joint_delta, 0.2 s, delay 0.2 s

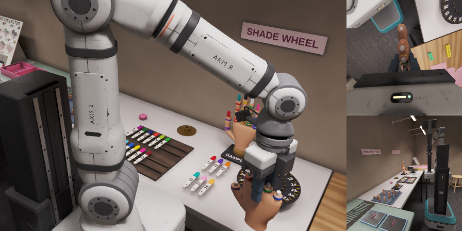R joints -26 -7 127 0 59 49, 357 141 1085, 1 0 -100, 39 92 0, 27. Torso joints 491. Base. Camera 434 -423 1558, -41 77 -49, 87 49 4

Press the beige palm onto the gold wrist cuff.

R498500500500500502473 B421496543
